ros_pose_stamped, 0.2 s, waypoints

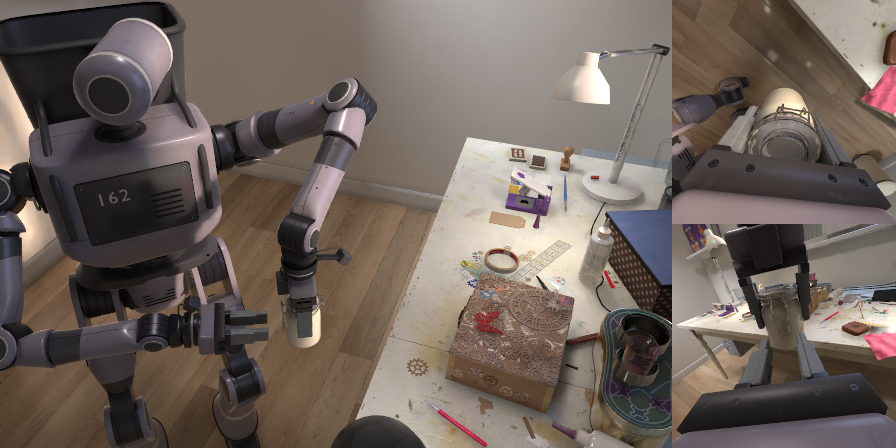R 396 160 138, 28 96 -8, 96 -28 -1, 36. L 421 239 152, 1 0 -100, 96 -27 1, 72. Camera 1210 -53 995, -73 34 -59, 42 91 0
right_pose: {position: {x: 0.3964, y: 0.1600, z: 0.1379}, orientation: {x: -0.588, y: -0.439, z: -0.541, w: 0.410}}
right_gripper: {position: 0.0359}
left_pose: {position: {x: 0.4206, y: 0.2386, z: 0.1520}, orientation: {x: 0.798, y: 0.603, z: 0.004, w: 0.002}}
left_gripper: {position: 0.0716}

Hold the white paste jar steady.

right_pose: {position: {x: 0.3963, y: 0.1596, z: 0.1382}, orientation: {x: -0.588, y: -0.439, z: -0.541, w: 0.410}}
left_pose: {position: {x: 0.4207, y: 0.2386, z: 0.1541}, orientation: {x: 0.798, y: 0.602, z: 0.004, w: 0.003}}
left_gripper: {position: 0.0616}
